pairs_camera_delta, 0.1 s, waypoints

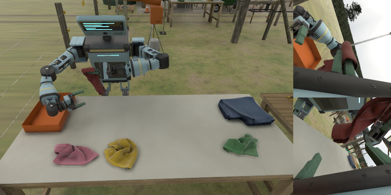R -450 2 1304, 75 -37 55, 14 -72 -68, 110. L -386 -175 1250, -98 7 -16, -5 -99 -9, 5. Base. Camera 931, 1 -81 -58

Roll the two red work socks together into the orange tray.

R: position x=+5 y=-2 z=+3 rotation rx=+6.6 ry=-4.1 rz=+5.0 | L: position x=+0 y=+0 z=+0 rotation rx=+0.2 ry=-0.8 rz=-0.4 grip=-3 | base forward=+0 left=+0 turn_left=+0.0
